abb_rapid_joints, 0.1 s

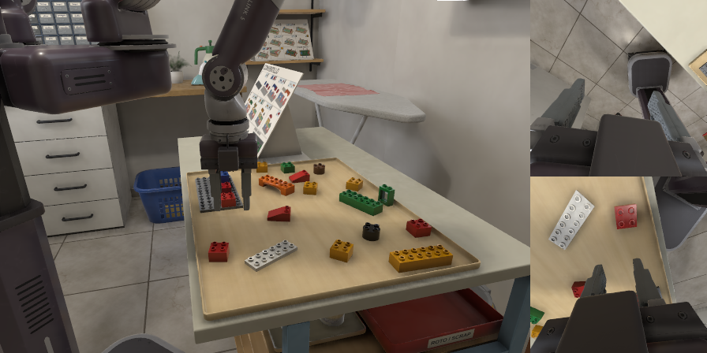R joints 65 31 59 119 -2 -27 84, 126 -316 81, 1 2 -100, -55 83 1, 42. L joints 12 16 18 107 0 40 -28, 410 261 312, -1 0 -100, -27 -96 0, 94. Torso joints 814. Base. Camera -341 -677 362, 79 49 -37, 52 -85 -2
T_ROB_R: MoveAbsJ [64.7,30.7,58.7,118.6,-2.4,-27.4,83.8], vmax, fine, tool0;
T_ROB_R: g_MoveTo 41.5;
T_ROB_L: MoveAbsJ [11.9,15.7,17.8,106.9,0.1,39.9,-27.7], vmax, fine, tool0;
T_ROB_L: g_MoveTo 94.0;
Set_torso [813.5];
Set_base [0.0,0.0,0.0];

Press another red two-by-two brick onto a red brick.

T_ROB_R: MoveAbsJ [82.8,33.1,60.5,116.2,0.3,-29.4,65.8], vmax, fine, tool0;
T_ROB_L: MoveAbsJ [11.8,15.7,17.9,106.9,-0.1,39.9,-27.5], vmax, fine, tool0;
Set_base [0.0,0.1,0.0];
